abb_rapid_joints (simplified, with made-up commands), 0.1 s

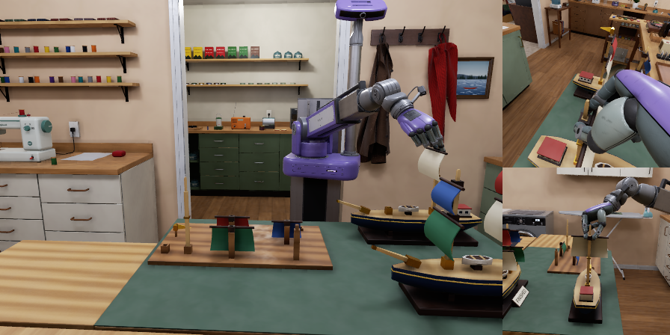R joints -32 106 119 16 -59 24, 620 454 264, -11 52 -85, 96 28 5, 0, tips 15 37 121, 16 63 122, 7 33 70, -8 29 64, -17 31 56. Torso joints 615. Base. Camera 1688 287 406, -92 -33 -20, -34 94 0
MoveAbsJ [-32.0,106.1,118.6,16.0,-58.8,24.0], v10, fine, tool0;
g_MoveTo 0.0;
Set_thumb [15.3,37.4,120.8];
Set_index [15.7,63.4,122.3];
Set_middle [6.8,32.8,70.1];
Set_ring [-7.8,29.1,63.8];
Set_little [-17.2,31.2,56.5];
Set_torso [615.4];
Set_base [0.0,0.0,0.0];

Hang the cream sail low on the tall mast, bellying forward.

MoveAbsJ [-31.9,105.5,117.0,16.1,-58.3,23.8], v80, fine, tool0;
Set_thumb [17.2,48.5,116.5];
Set_index [17.4,51.9,119.6];
Set_middle [6.7,32.9,70.0];
Set_ring [-8.0,29.4,62.4];
Set_little [-16.7,31.3,57.4];
